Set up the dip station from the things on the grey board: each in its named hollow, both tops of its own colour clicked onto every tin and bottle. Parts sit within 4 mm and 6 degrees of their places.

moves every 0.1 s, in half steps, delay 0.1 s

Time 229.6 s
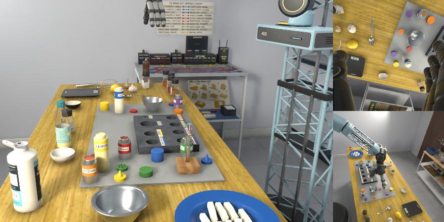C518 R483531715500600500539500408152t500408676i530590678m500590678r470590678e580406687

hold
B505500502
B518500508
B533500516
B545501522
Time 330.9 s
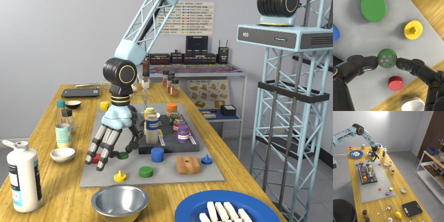C518 R466624508499600499432499426030t500470658i530608669m500523660r470609669e528473557

R534402566502466500500i500494503r500494503
R543420585502456498500i500496502m500495498r500496502
R548438595502450498500i500498501r500499500
R553458604502446498500i500501500
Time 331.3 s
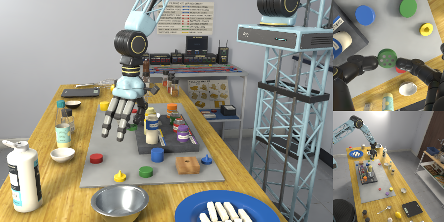C518 R473606521499600499451498413030t500470658i530602673m500523660r470602673e531448568

R555470608502442498500i500501499
R558482612502442498500i500501499
R558492612502442498500i500501499
R558498612502440498500
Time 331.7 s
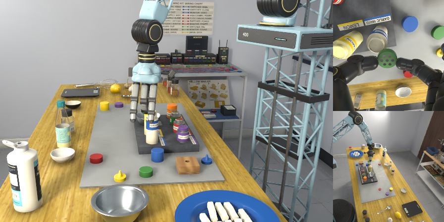C518 R485599543499600499491499400030t500470658i530603672m500523660r470604672e531432585

R558502612502440498500
R558506612500442500500r500501499
R556512612500442500500
R556516610502442500500
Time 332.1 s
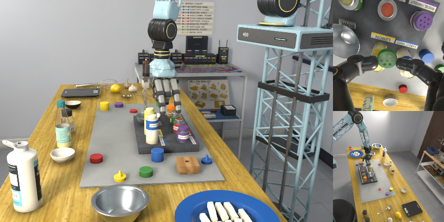C518 R498599567499600499535500406030t500470658i530604672m500523660r470604672e531424600

R555524606502444498500
R552538596502448498500
R542548583500456500500
R529554553500472500500
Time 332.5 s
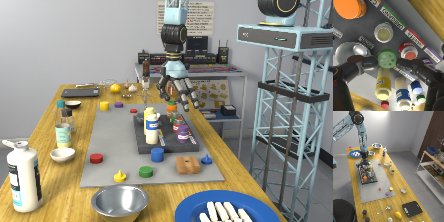C518 R511606592500600499574500433030t500470658i530604672m500523660r470604671e528423609

R513548525502486500500
R505530509
hold
R500500502
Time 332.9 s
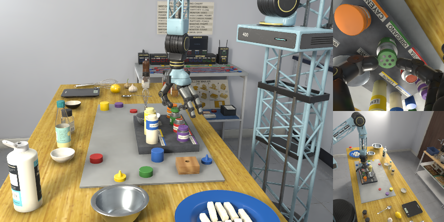C518 R514615598500600500580500441030t500470658i530604672m500523660r470604671e524430603

hold
hold
R500504500
R500508500
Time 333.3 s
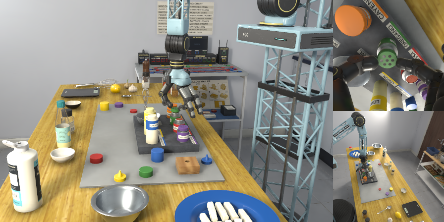C518 R514615598500600500580500440030t500470658i530604672m500523660r470604671e525431603

R500510500
R500510500
R500510500
R500510500
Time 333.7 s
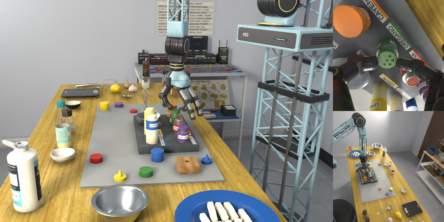C518 R514617598500600500580500440030t500470658i530604672m500523660r470604671e524432601

R500512500
R500512500
R500512500
R500516500
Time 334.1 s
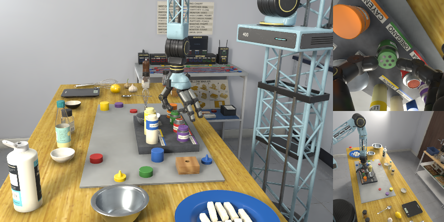C518 R514619598500600500580500440030t500470658i530604672m500524660r470604671e523434599

R500518500
R500498500
hold
R500502500
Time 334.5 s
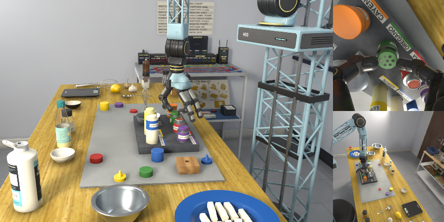C518 R514619598500600500580500440031t500470658i530604672m500524660r470604671e523434599

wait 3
Rt500502499m500497499
R502500500t500501500m500499500
Rt500499500m500501500
hold
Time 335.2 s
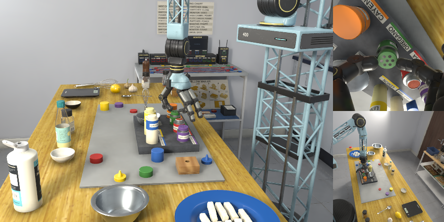C518 R514618598500600500580500440031t500470658i530604672m500524660r470604671e523434599

Rt500498500m500502500
R498496500t500498500m500502500
R498474500t500494500m500505500
R495448505500502500500t500492502i500510494m500509500r500510494
R484430520500506500500t500490507i500514491m500512505r500515491e524438580
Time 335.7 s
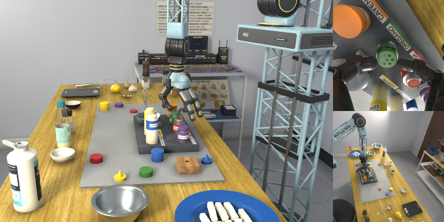C518 R513616598500600500580500440035t500467658i530604672m500526660r470604671e524432601

R472422536500510500500t500491511i500516489m500513510r500516489e528436597
R456428552500514498500i500512491m500509510r500510492e525444604
R436440572500518498500t500498504r500505495e518460601
R422454588500524498500t500500501i500504496r500503497e512478597
